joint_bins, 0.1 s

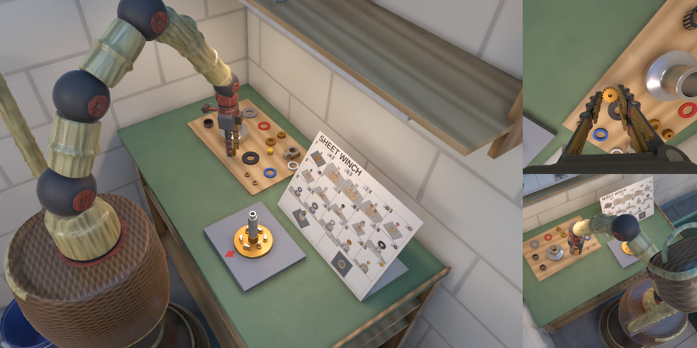R joints -26 30 22 94 0 33 65, 558 260 75, 1 1 -100, 64 77 1, 31. Torso joints 229. Base. Camera 129 -777 1104, 33 61 -72, 88 -47 0

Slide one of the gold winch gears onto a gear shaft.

135 121 131 136 129 123 127 43 128 128 128 128
